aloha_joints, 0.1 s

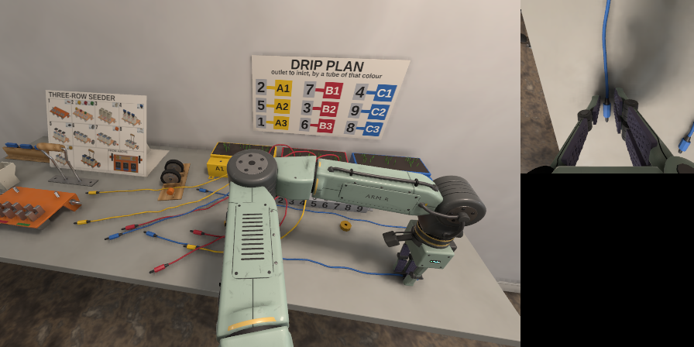R joints -19 96 88 114 -96 -85 -6, 578 -296 19, 0 -6 -100, 100 1 0, 22. Torso joints 609. Base. Head 9 38. Camera 241 14 551, 78 12 -62, 16 -99 0
[-0.327, 1.681, 1.543, 1.990, -1.674, -1.488, -0.101, 0.19, 0.609, 0.000, 0.000, 0.000, 0.158, 0.665]

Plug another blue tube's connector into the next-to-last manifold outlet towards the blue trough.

[-0.328, 1.681, 1.544, 1.991, -1.672, -1.487, -0.102, 0.00, 0.608, 0.000, 0.000, 0.000, 0.159, 0.665]
